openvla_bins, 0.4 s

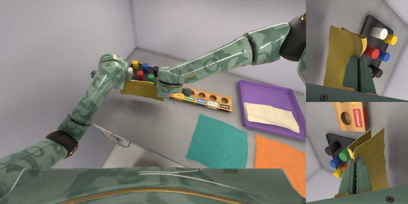R 44 -74 573, -4 -4 100, -19 98 3, 2. L -138 -109 593, -4 -3 100, 19 -98 -2, 2. Base. Head 0 57. Camera 1419, 0 -54 -84

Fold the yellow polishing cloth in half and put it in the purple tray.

134 125 129 132 128 125 0 133 127 128 132 128 125 4 128 128 128 128 128
